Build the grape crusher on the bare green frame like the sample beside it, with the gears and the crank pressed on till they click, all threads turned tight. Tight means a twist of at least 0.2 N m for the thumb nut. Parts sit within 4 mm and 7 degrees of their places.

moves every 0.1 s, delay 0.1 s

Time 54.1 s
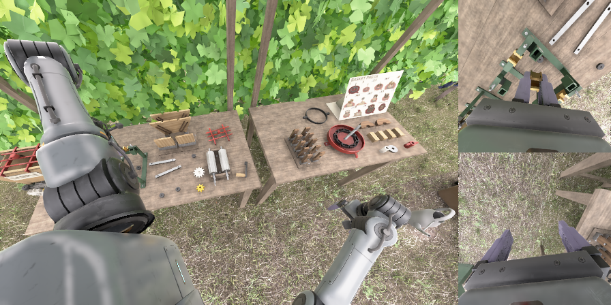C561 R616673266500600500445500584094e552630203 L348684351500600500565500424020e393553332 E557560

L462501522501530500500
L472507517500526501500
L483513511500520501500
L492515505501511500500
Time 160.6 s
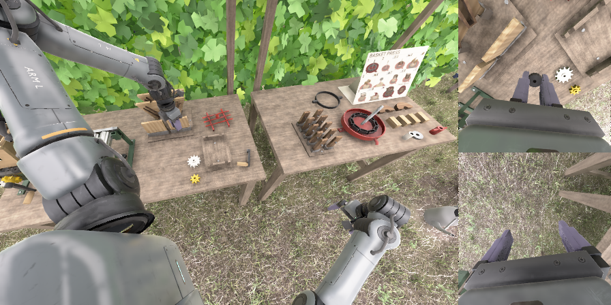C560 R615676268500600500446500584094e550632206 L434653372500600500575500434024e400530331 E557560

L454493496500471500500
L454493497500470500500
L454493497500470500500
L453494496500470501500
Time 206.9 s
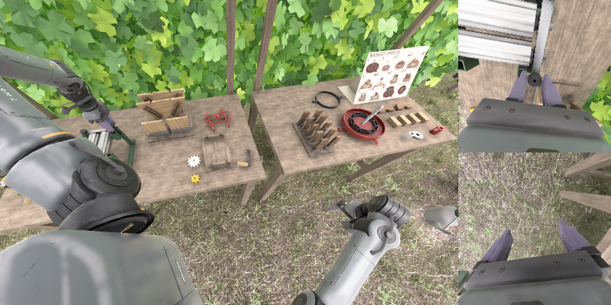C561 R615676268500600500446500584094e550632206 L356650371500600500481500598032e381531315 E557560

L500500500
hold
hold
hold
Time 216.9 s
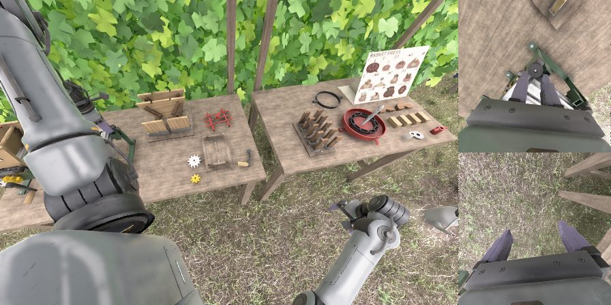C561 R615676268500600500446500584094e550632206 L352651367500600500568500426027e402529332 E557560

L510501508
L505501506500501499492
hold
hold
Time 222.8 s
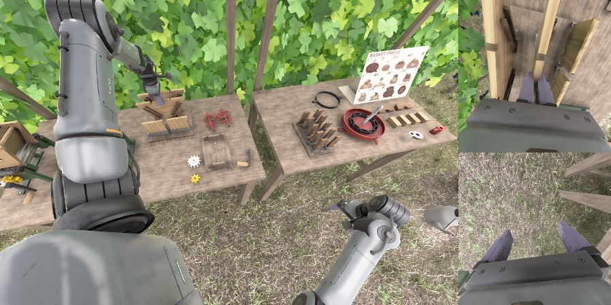C560 R615676268500600500446500584094e550632206 L406652414500600501520501402011e425539346 E557560

L499474500
L497474498
L494474495
L485473488
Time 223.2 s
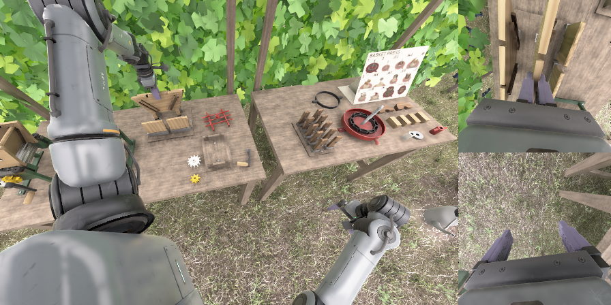C561 R615676268500600500446500584094e550632206 L406641414500600501520501402011e426532343 E557560

L475471480
L468470474
L465469472
L464469471
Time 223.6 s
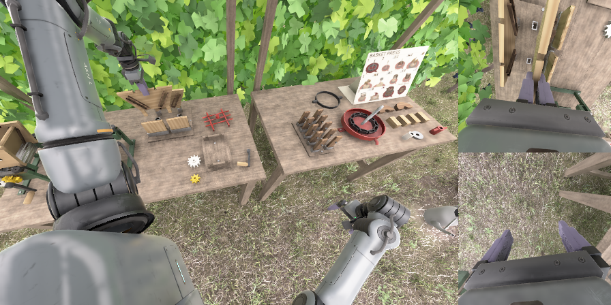C561 R615676268500600500446500584094e550632206 L396629406500600501520501402011e423522336 E557560

L464470471
L463472469
L461475468
L460481468
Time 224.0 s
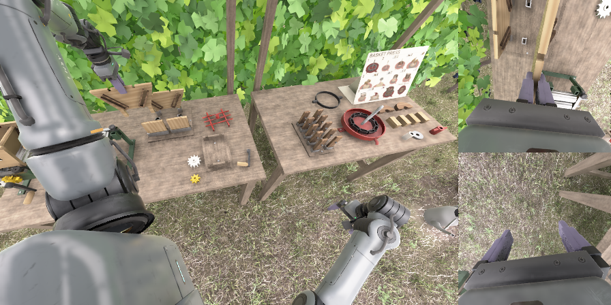C561 R615676268500600500446500584094e550632206 L380616392500600501520501402011e419513327 E557560

L459487467
L458492466
L457496465
L457499465
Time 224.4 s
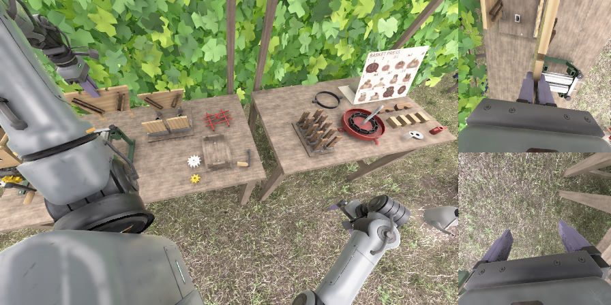C561 R615676268500600500446500584094e550632206 L364610380500600501520501402011e414509320 E557560

L459501466
L465506472
L474512480
L486514489
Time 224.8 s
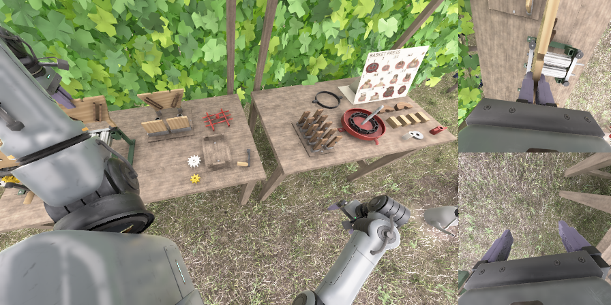C561 R615676268500600500446500584094e550632206 L344611363500600501520501402011e406510317 E557560

L495513496
L499507500
hold
hold
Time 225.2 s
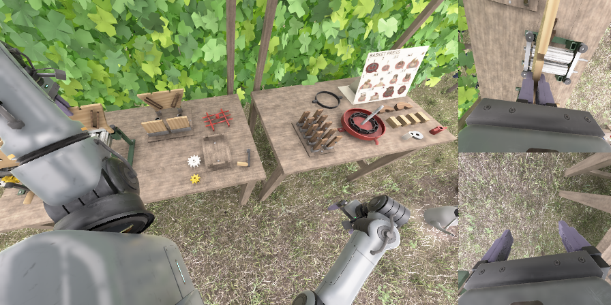C561 R615676268500600500446500584094e550632206 L341616360500600500520500402011e403513318 E557560

hold
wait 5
L500501500
L501503500
L501505500499501500500
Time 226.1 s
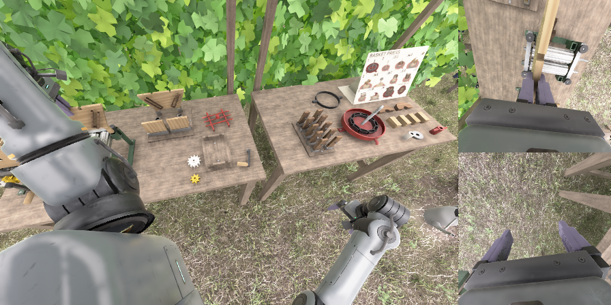C561 R615676268500600500446500584094e550632206 L341616361500600501520500402011e403513318 E557560

L500505500
L499504500500500500500
L499504500
L500505500
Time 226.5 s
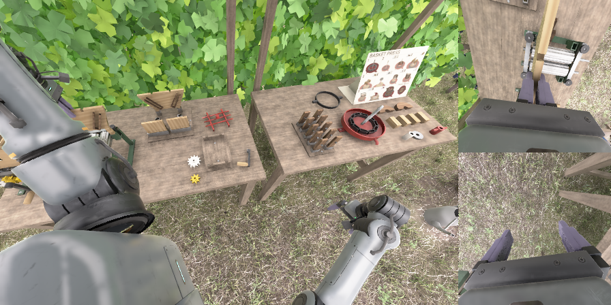C560 R615676268500600500446500584094e550632206 L341619361500600500520500402011e402514319 E557560

L501505500
L500505500
L500505500
L500505500
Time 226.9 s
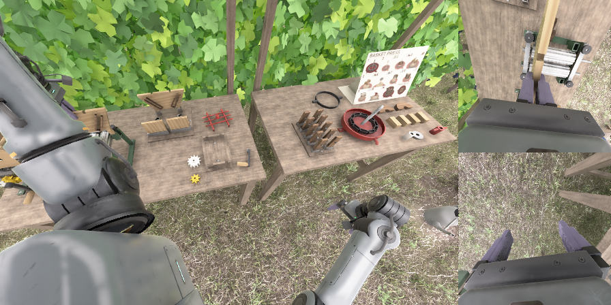C560 R615676268500600500446500584094e550632206 L341621360500600500520500402011e402515320 E557560

L500504500
L500504500
L500505500
L500505500
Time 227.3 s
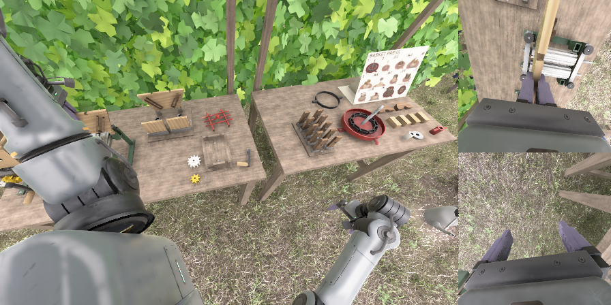C561 R615676268500600500446500584094e550632206 L341624360500600500520500402011e401516321 E557560

L500505500
L500505500
L500505500
L500503500
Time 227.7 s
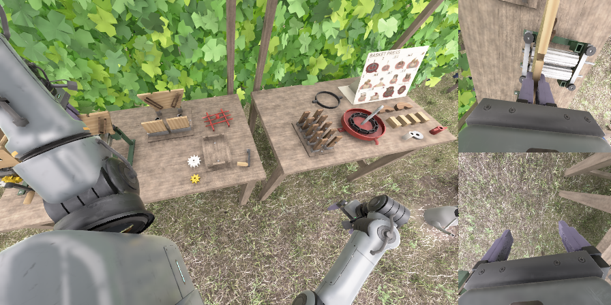C561 R615676268500600500446500584094e550632206 L341626360500600500520500402011e401517321 E557560

hold
hold
L500501500500500500512
hold
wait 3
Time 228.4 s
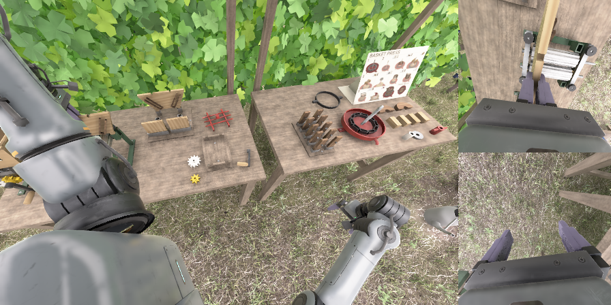C560 R615676268500600500446500584094e550632206 L341627360500600500520500402016e400518322 E557560

hold
hold
hold
L501486501
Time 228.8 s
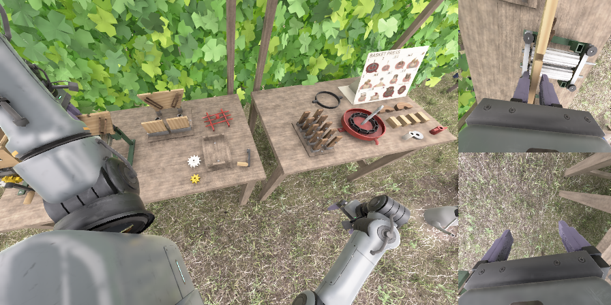C560 R615676268500600500446500584094e550632206 L341627360500600500520500402023e400518322 E557560

L504473505
L515474519
L528483533500500500503
L535490539
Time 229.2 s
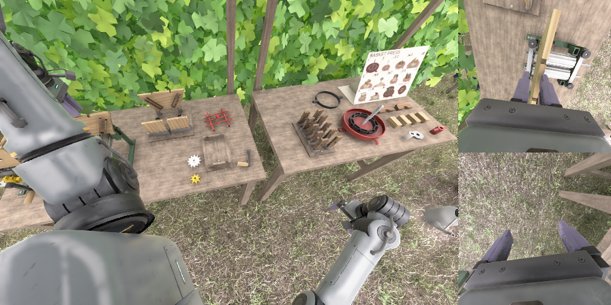C561 R615676268500600500446500584094e550632206 L346618366500600500520500402023e404514320 E557560

L536494541500500500504
L535500541
L535506541
L535513539
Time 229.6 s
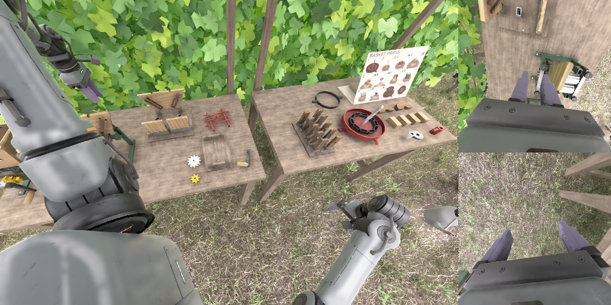C560 R615676268500600500446500584094e550632206 L361617384500600500520500402027e410514325 E557560

L534519538500500500503
L533522538
L532523538
L532522537
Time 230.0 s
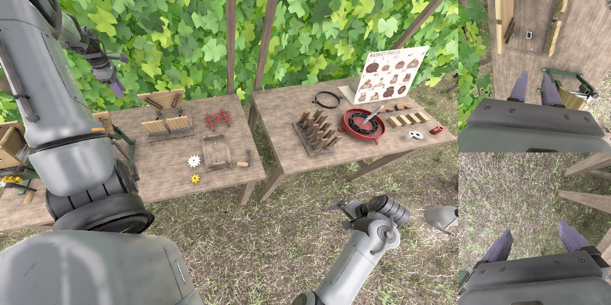C560 R615676268500600500446500584094e550632206 L376625401500600499520499402030e414522333 E557560

L533521537
L533520538
L533520539501500500503
L534519539
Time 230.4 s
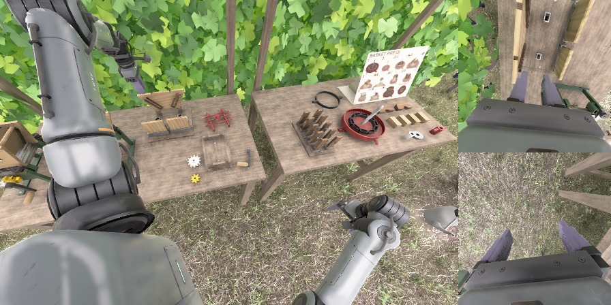C560 R615676268500600500446500584094e550632206 L389633415500600499520499402030e417534342 E557560

L532517536
L522517525
L512517514
L505511506
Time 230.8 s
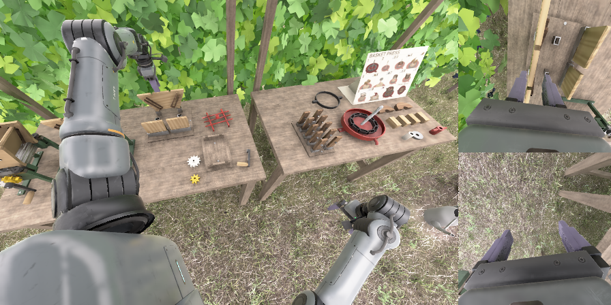C560 R615676268500600500446500584094e550632206 L402642430500600499520499402033e422550349 E557560

hold
hold
hold
hold
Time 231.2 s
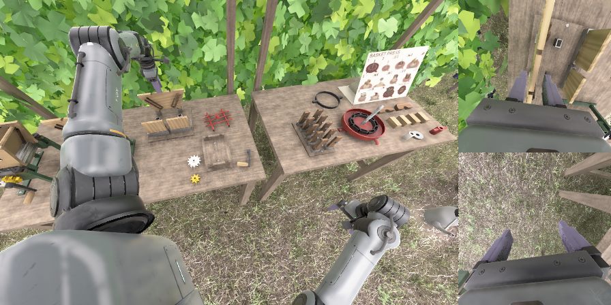C560 R615676268500600500446500584094e550632206 L403644431500600500520500402033e422553350 E557560

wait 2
L499510500
L499520500500500500488
L499523499
L500518500
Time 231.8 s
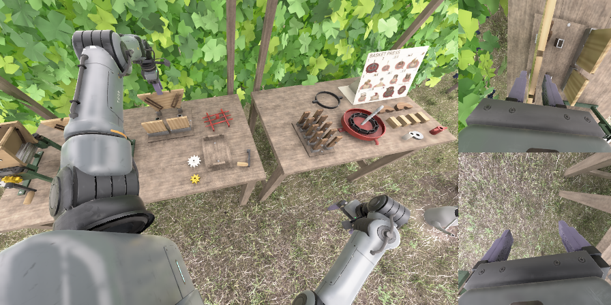C560 R615676268500600500446500584094e550632206 L403648431500600500520500402033e422556351 E557560

L500510500
hold
hold
L500500500500500500478
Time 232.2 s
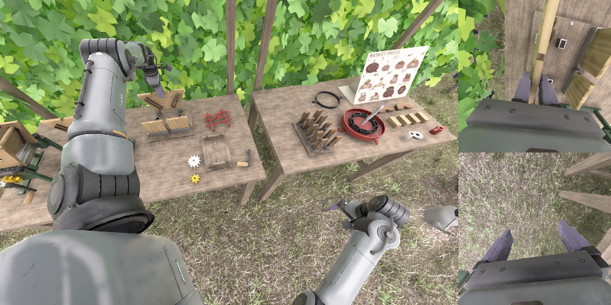C560 R615676268500600500446500584094e550632206 L403653431500600500520500402021e422560351 E557560

hold
hold
hold
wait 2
L500491500
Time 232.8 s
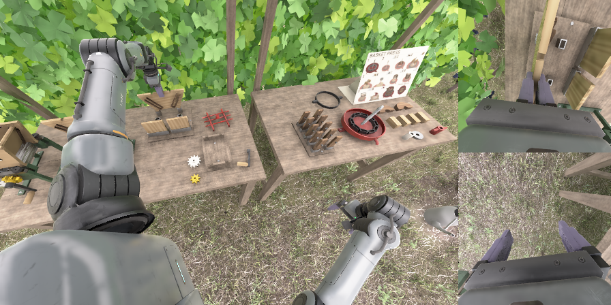C560 R615676268500600500446500584094e550632206 L403653431500600500520500402011e422560351 E557560

L500481500
L500472501
L500467501
L500472501
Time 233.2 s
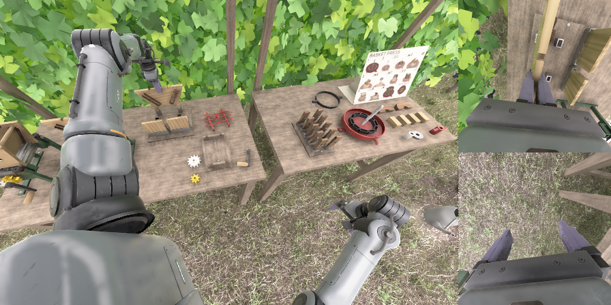C561 R615676268500600500446500584094e550632206 L403644431500600500520500402011e422555350 E557560

L500481500
L500490499
hold
hold
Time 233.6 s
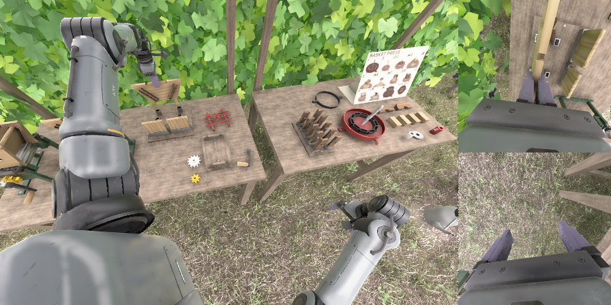C561 R615676268500600500446500584094e550632206 L403637431500600500520500402011e422549349 E557560

hold
R500499500 L500499501
R500495500e500496500 L500495501e500495500
R500490501e500490500 L500490500e500489500
R500486501e500485500 L500485501e501484500
R500483501e500481500 L500481501e501481500
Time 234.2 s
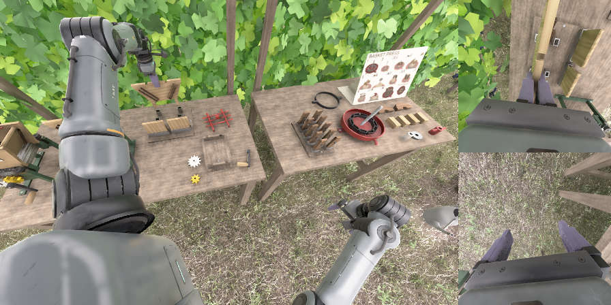C560 R619670272500600500447500585094e553625211 L407631436500600500519500402011e426542354 E557560

R500478500e500479500 L500477500e500478500
R500474500e500478501 L500473500e501475499
R500474500e500478501 L500473500e500475499
R500477501e500479500 L500476501e500477500
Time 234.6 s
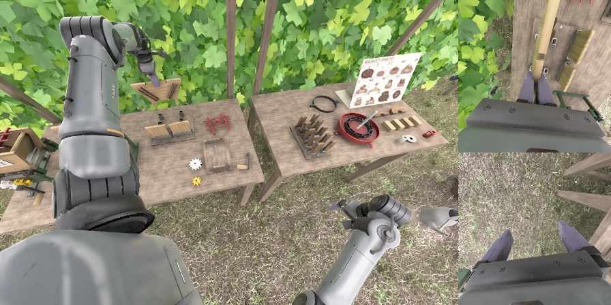C560 R616671267500600500447500585094e550628206 L404632431500600500519500402011e423544349 E557560

R500479501e500479500 L500479500e500479500
R500480500e500479500 L499479500e501479500
R500479500e500479500 L500478500e500479500
R500479500e500480500 L500478501e500478500
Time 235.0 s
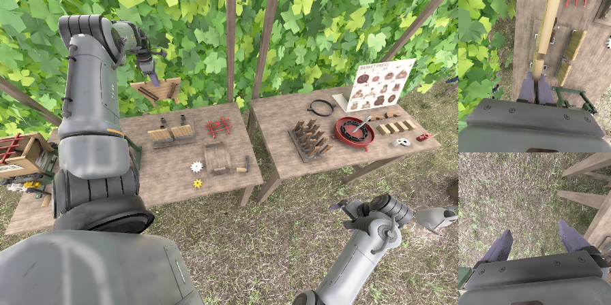C560 R620669272500600500445500583094e556626209 L405630431500600500522500402011e426543349 E557560

R500480501e500480500 L500479501e500479500
R500480500e500480500 L500479500e501479500
R500480500e500480500 L500480500e501479500
R500479500e500480500 L500479500e500479500
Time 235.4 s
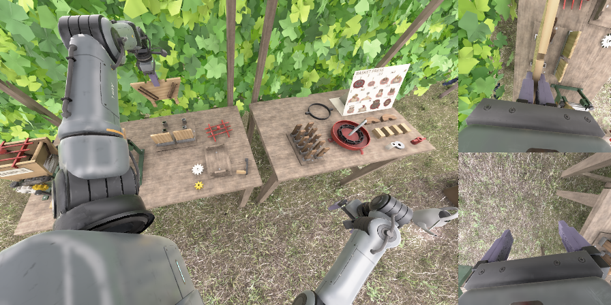C560 R620671269500600500446500584094e555628207 L407632430500600500520500402011e426544348 E557560

R500481501e500480500 L500480500e500480500
R500480501e500480500 L500479500e500479500
R500480500e500480500 L500479501e500479500
R500480500e500480500 L500479501e500479500
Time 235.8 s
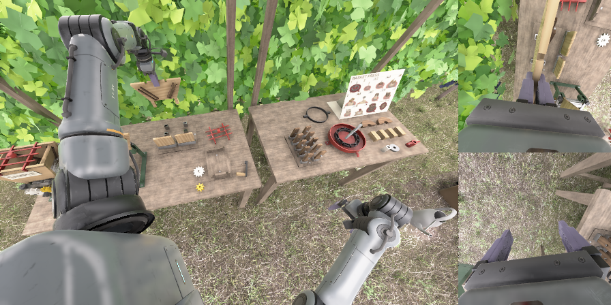C560 R617671269500600500446500584094e552628207 L403632430500600500521500402011e423545348 E557560

R500479500e500479500 L499478500e501479500
R499479500e500479500 L500478500e501478500
R500479500e500479500 L500478500e501478500
R500479500e500479500 L500478500e500479500
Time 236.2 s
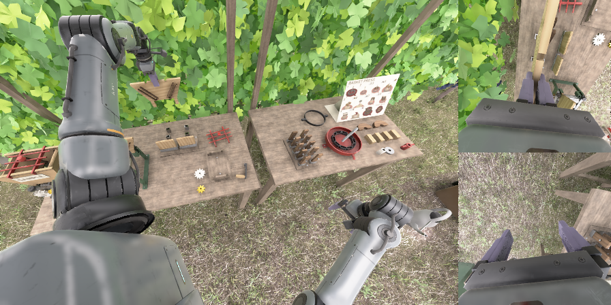C560 R615668271500600500446500584094e549625209 L402629434500600500520500402011e422542351 E557560

R500480501e500479500 L500479500e500479500
R500482501e500479500 L500481501e500480500
R500486500e500481500 L500486501e500483501
R500492499e500488500 L500491500e500490501
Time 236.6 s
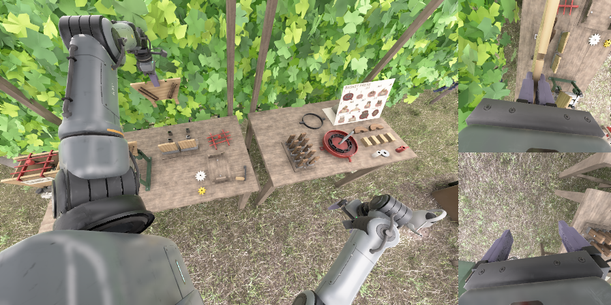C561 R619672266500600500447500585094e553628205 L407633430500600500520500402011e426545348 E557560

R499497500e500496500
hold
hold
hold
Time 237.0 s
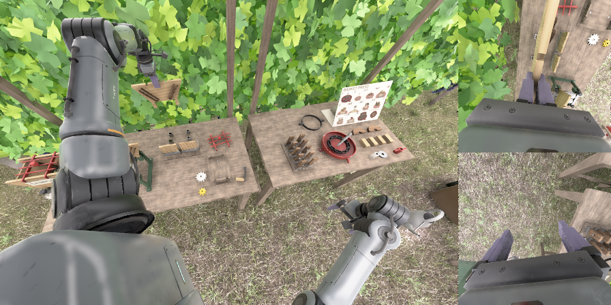C561 R619673268500600500446500584094e554629206 L406635430500600500520500402011e426547349 E557560

hold
B499500504
B496502517
B492504536
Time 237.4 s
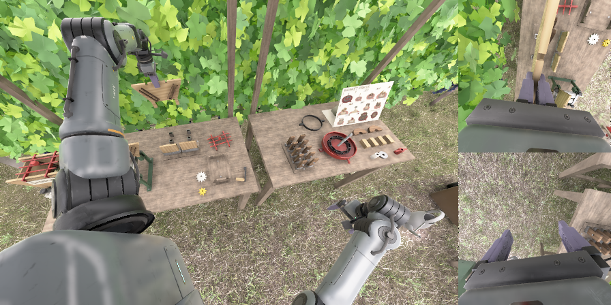C561 R619673269500600500446500584094e554629206 L405635430500600500520500402011e426546348 E557560

B488506550
B487506554
B488505549
B492504535
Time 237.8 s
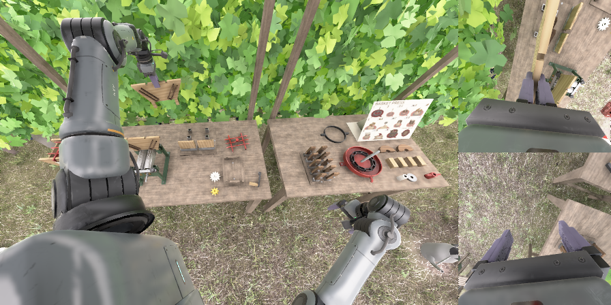C561 R613673270500600500445500584094e550629205 L399634430500600500521500402011e423546349 E557560

B497502516
hold
L502499500
hold
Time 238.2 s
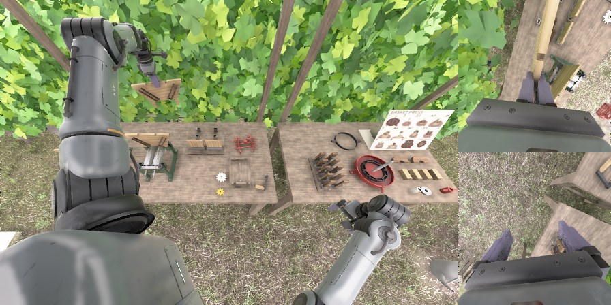C559 R614672270500600500446500584094e548628208 L401633432500600500520500402011e420545350 E557560

hold
hold
hold
L498498491500493500500
L495496481500485500500
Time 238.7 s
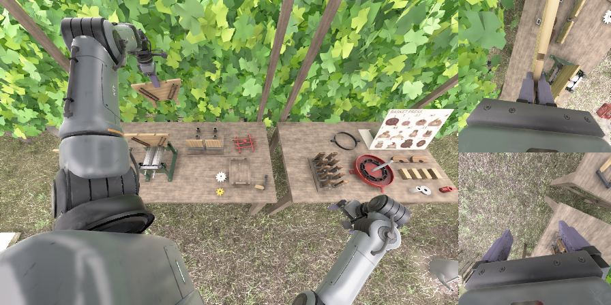C559 R613672270500600500446500584094e548628208 L400633432500600500521500402011e420545350 E557560

L492494473500479500500
L491494469500476500500
L491495468500475500500
L491495468499475500500
